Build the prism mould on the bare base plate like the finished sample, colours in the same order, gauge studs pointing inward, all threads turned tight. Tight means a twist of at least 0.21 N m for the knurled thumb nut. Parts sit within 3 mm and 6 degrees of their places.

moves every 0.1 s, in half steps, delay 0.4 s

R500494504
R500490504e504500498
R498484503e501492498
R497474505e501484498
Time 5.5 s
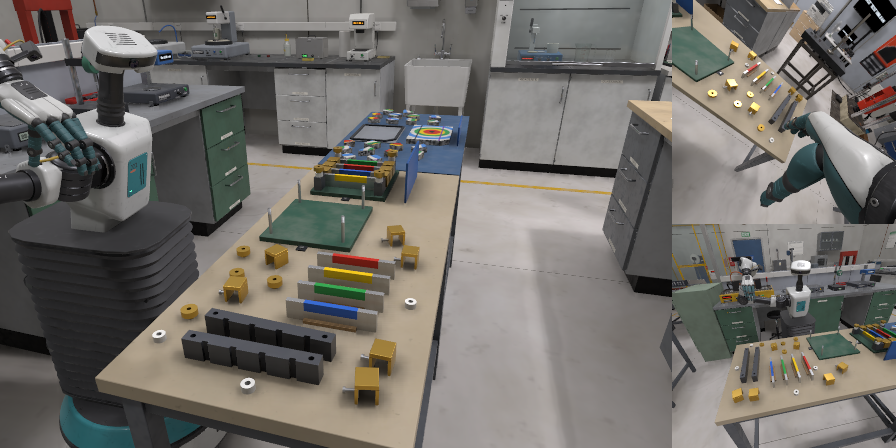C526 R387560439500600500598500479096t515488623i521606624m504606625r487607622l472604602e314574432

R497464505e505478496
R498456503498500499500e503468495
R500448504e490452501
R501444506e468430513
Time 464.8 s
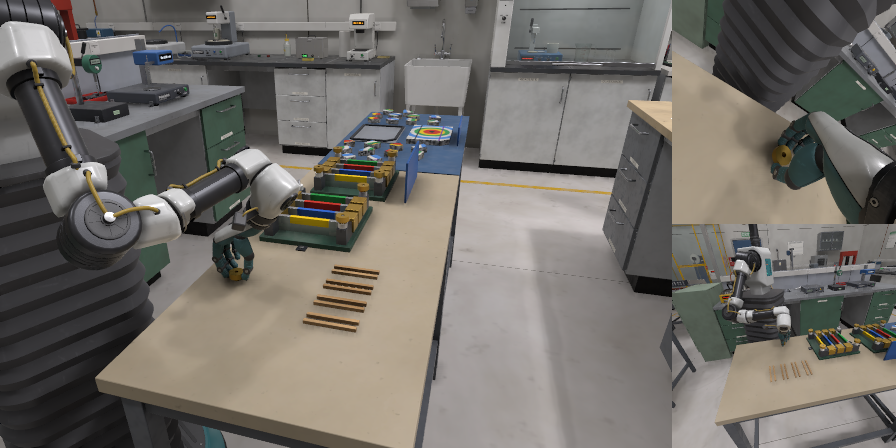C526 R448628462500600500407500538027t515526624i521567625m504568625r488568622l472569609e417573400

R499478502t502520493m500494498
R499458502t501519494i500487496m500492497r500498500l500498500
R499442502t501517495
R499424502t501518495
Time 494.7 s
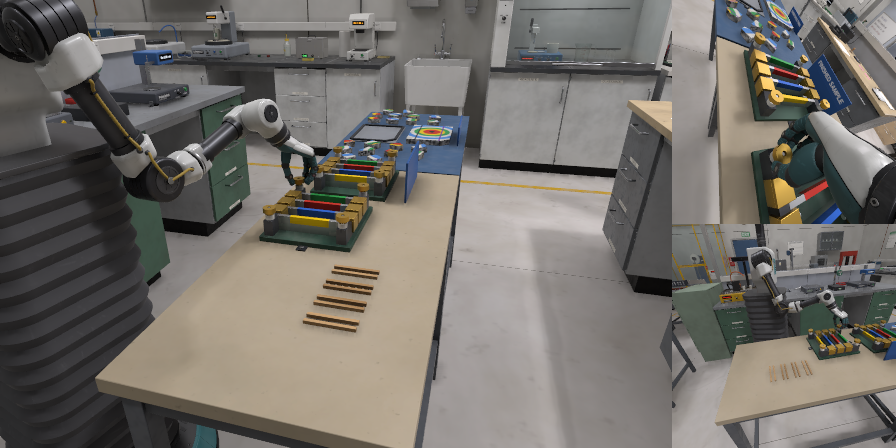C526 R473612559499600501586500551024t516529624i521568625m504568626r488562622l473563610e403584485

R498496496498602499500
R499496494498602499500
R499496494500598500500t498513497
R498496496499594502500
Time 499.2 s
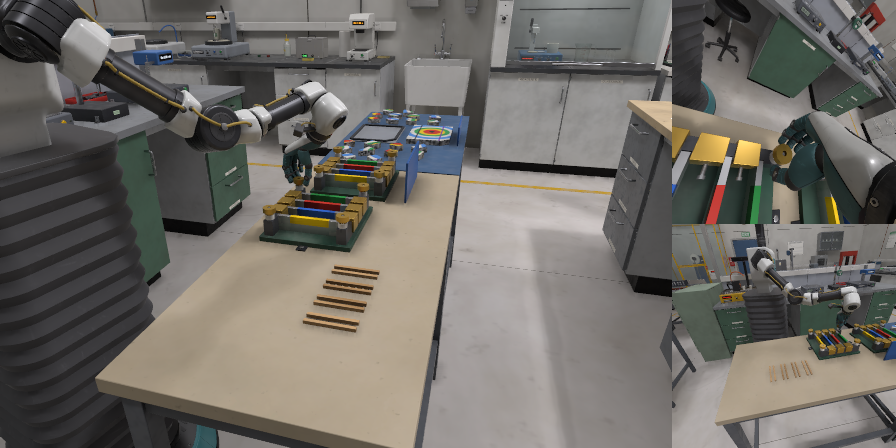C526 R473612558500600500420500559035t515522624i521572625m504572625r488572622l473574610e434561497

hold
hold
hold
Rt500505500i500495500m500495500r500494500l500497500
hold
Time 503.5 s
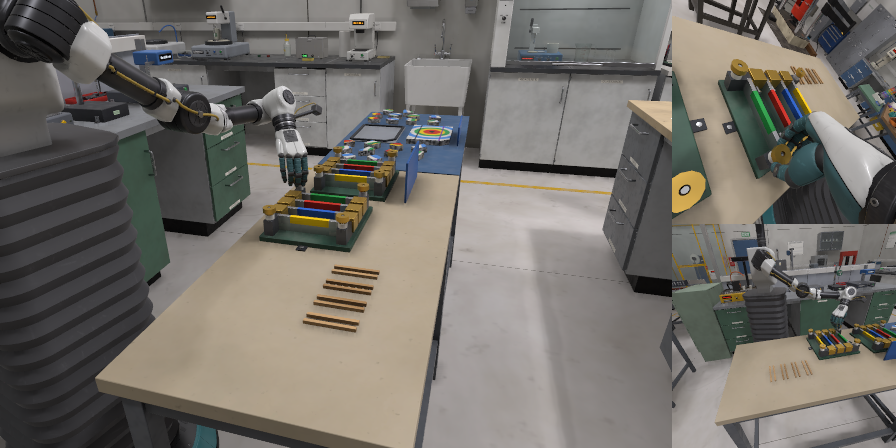C526 R473612559500600500535500406024t516527624i522567625m504565625r488561622l472563610e412556522

R494498499500404500500m500504500r500504500l500504500
R497496498501402498500i500501500r500505500l500505500
R497496498501402498500r500506500l500506500
R497498498500400500500t499500500m500501500
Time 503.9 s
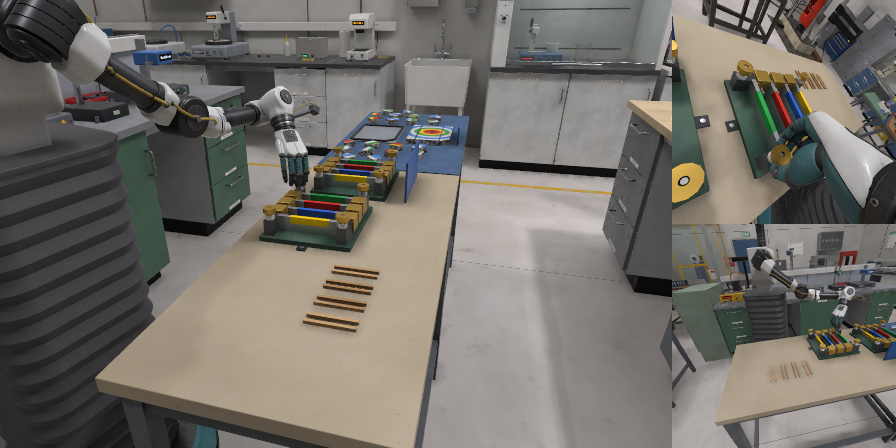C526 R473612559500600500547500412028t516524625i522569626m504567625r488563622l472565610e409560519

R497498498498398499500
R498496499499398497500
R498496499500398500500
R498496499500398500500
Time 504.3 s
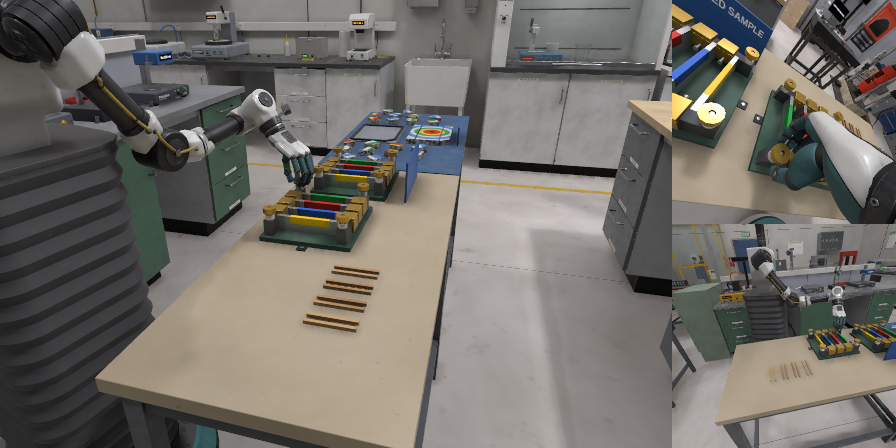C526 R473612558500600500592500461035t516521625i522572626m504571625r488570622l472572610e400576506

R497498498500398500500r500499500
R497498498500398500500
R498498499499400502500
R498496499501400503500
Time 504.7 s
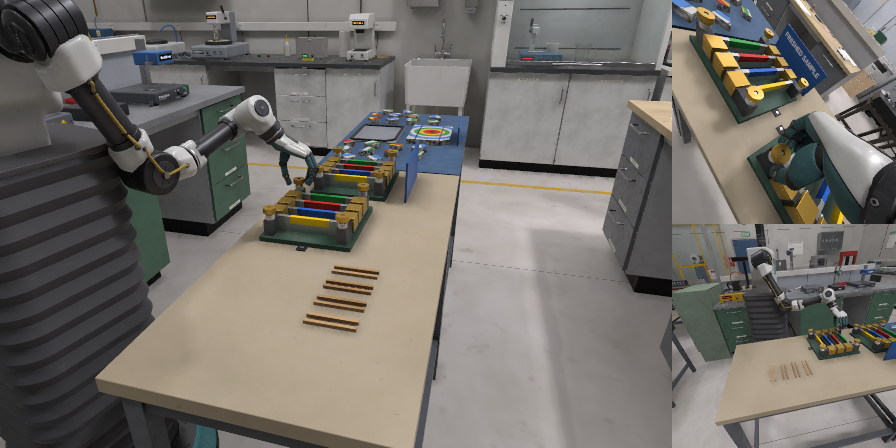C526 R473612558500600500595500531035t515521625i522572626m504572625r487573622l472574610e399583491

R498496499501404503500
R498496499501404503500
R500498500499408502500
R500496500499410502500
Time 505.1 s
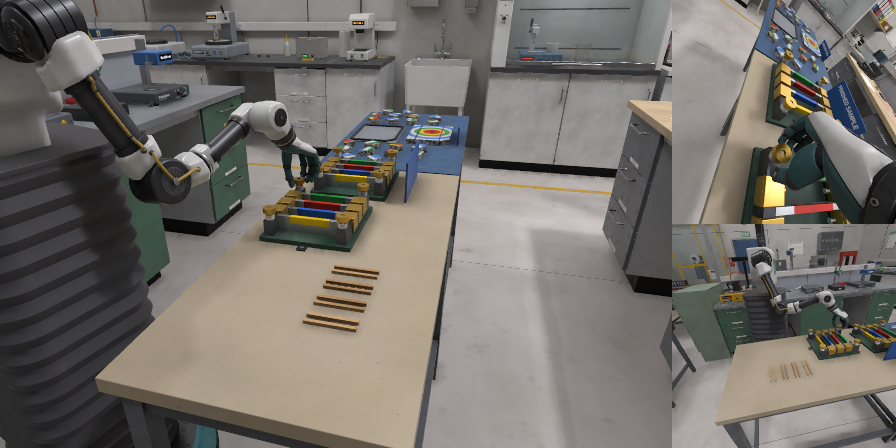C526 R473612558501600499551500586035t515521625i522572626m504572625r488572622l472574610e411583479

R498496499499410502500
R498494499500412500500
R498496499500412500500
R497496501500428500500
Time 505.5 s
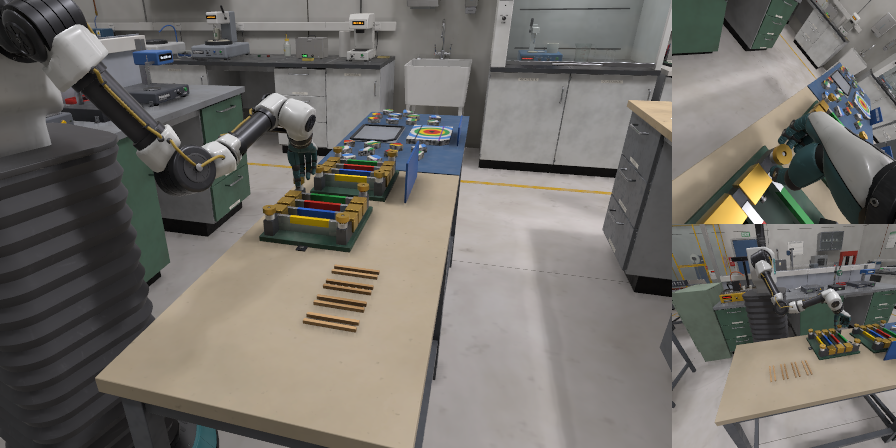C526 R473612558501600500486501599035t515521625i522572626m504572625r488572622l472574610e425576477

R497494501499460502500
hold
R498496496
hold
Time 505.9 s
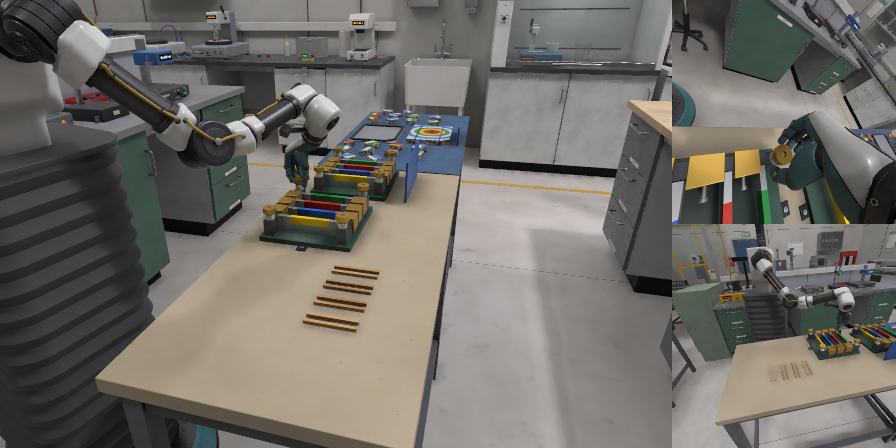C526 R473612558501600500431501573035t515521625i522572626m504572625r488572622l472574610e432565491

hold
hold
Rt500507500i499494500m500495500r500494500l500496500
hold
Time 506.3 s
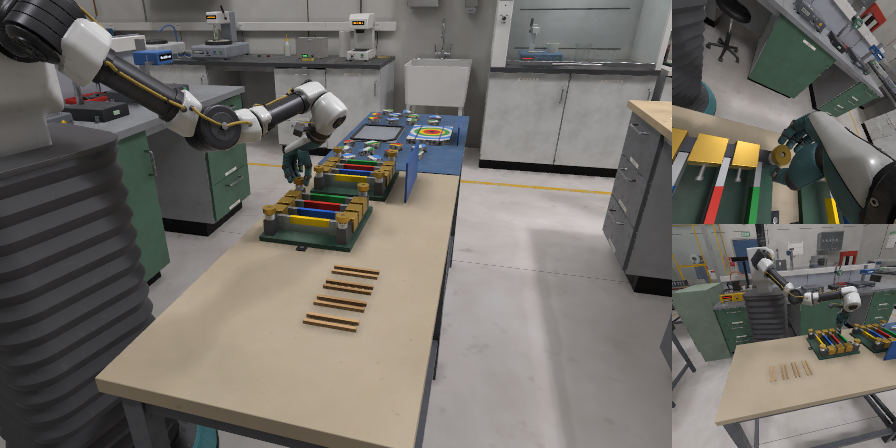C526 R473612558500600499419500559035t515521625i522572626m504572625r488572622l472574610e434560497

Ri500494500m500495500l500496500
Rt501506498i500497499m500499499r500496499l500494500
Rt501514496i500494498m500498499
Rt502518494i500492497m500497498
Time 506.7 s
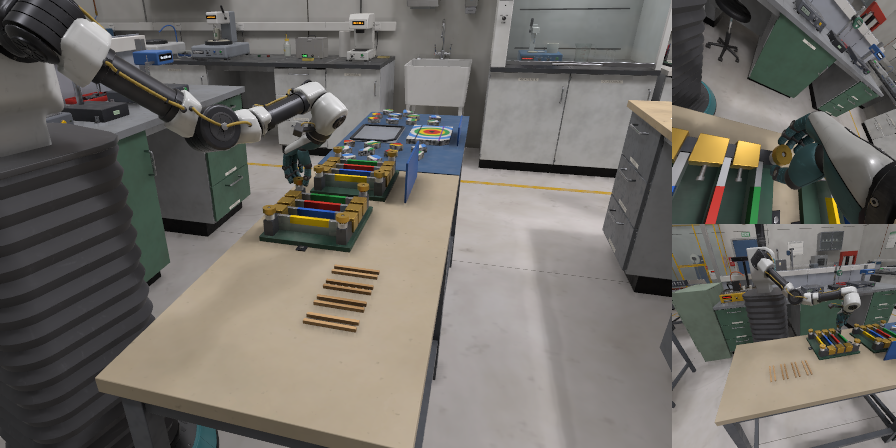C526 R473612558500600499420500559029t515525625i521569626m504569625r487568622l472572610e434560497

Rt501517495i500491498r500499500
R496494500503506499500t501518494i499490497m501496498
R496494500501534498500t501519494i499489497m501495499
R496496500501564498500
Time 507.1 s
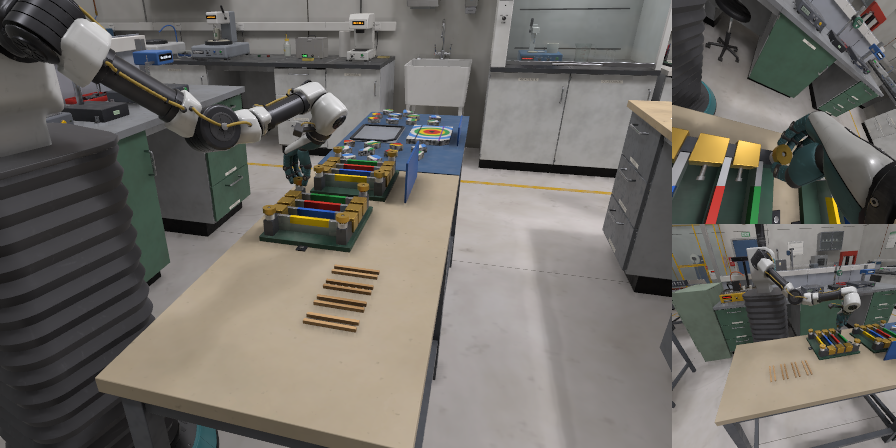C526 R473612558500600499420500559025t515527624i521567625m504567625r488564621l472566610e434560497

R496494500500582500500t502520494i499488497m500494499r500499500l500498500
R497496501502586501500t502519494i499489497m500494498
R497496501500590500500t502517495
R497496501501590498500t502516495i499490497
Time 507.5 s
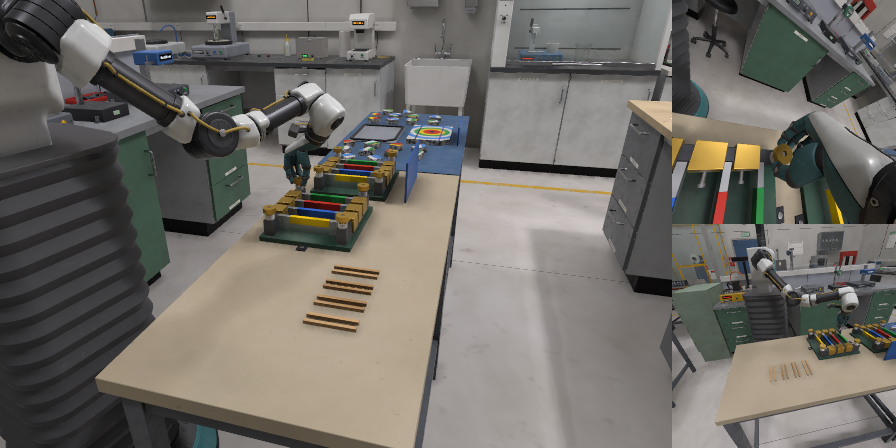C526 R473612558500600499430501571023t515529624i521567625m504567625r488563621l472565610e433563493

R497496501501594498500t502514496m500495498
R497496501500594500500i500491497
R498496499500598500500i500491498
R500496500500600500500t501513497
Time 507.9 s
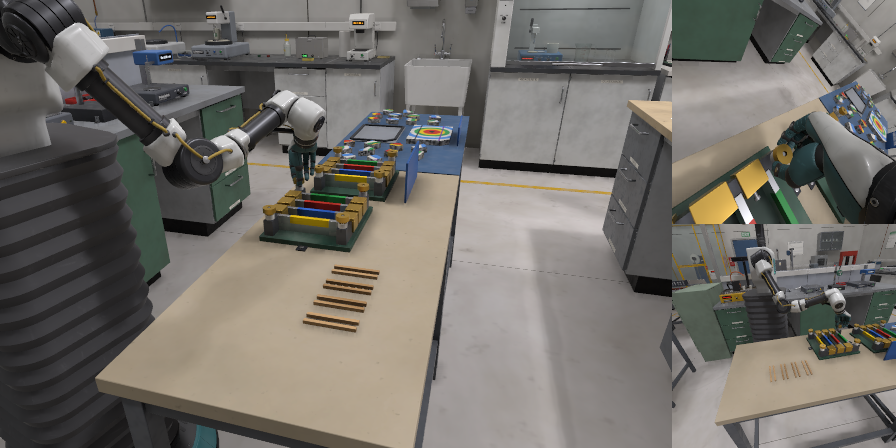C526 R473612558500600500483500599023t515529624i521567625m504567625r488562621l472564610e427574479

R498496499498600499500t501514496
R498496499498602499500
R499496497498602499500
R499496497498602499500t501512497
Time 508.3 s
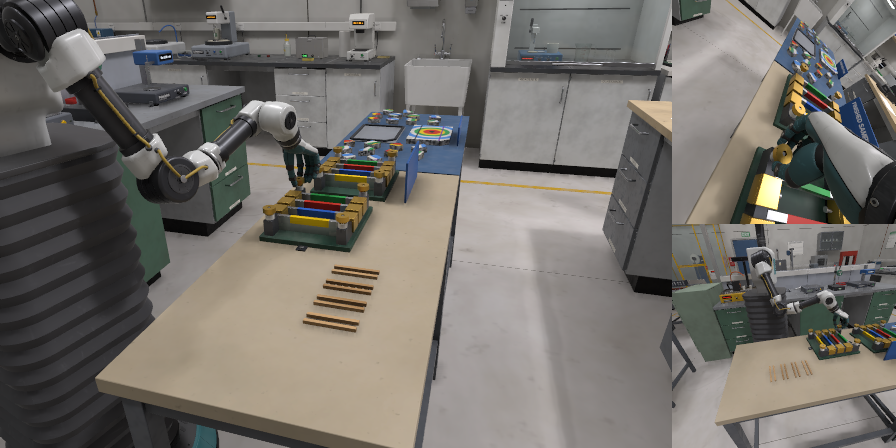C526 R473612558500600501548500588023t515529624i522567625m504568625r488562621l472563610e414582477

R499496497498602499500t501511497
R499496497498600499500i498491498m500495499
R499496497498602499500t501511497
R498496496498602499500i499492498m500496499
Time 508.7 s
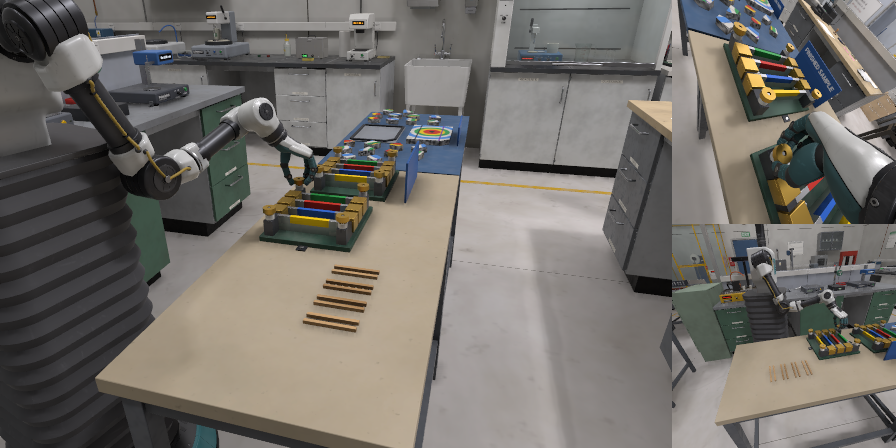C526 R473612559499600501594501535023t515529624i522567626m504568625r488562621l472563610e401584488

R498496496498600499500
R498496496500598500500t499510498
R498496496499596502500t499509498i499493498
R498496496499588502500m501497499
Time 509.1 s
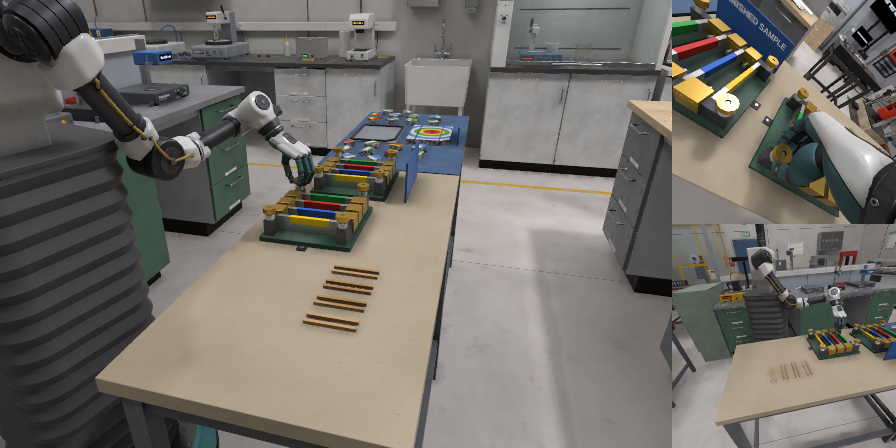C526 R473612559500600501594500466024t516528624i521567626m504567625r488562621l472563610e399578503

R496496495499560502500i499494498
Rt500509498
hold
Rt500510497
